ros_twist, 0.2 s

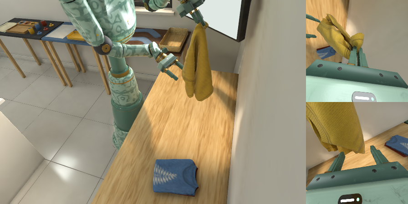R 426 -62 342, 85 -29 -43, -32 -95 0, 78. L 512 -30 613, 58 -7 -81, 82 2 58, 5. Base. Camera 634 -915 1015, -30 64 -71, 94 34 -9

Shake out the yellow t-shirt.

right_twist: {linear: {x: 0.052, y: -0.008, z: -0.015}, angular: {x: 0.00, y: 0.00, z: 0.00}}
right_gripper: {position: 0.078}
left_twist: {linear: {x: 0.000, y: 0.000, z: 0.000}, angular: {x: 0.00, y: 0.00, z: 0.00}}
left_gripper: {position: 0.003}
cmd_vel: {linear: {x: 0.000, y: 0.000}, angular: {z: 0.00}}
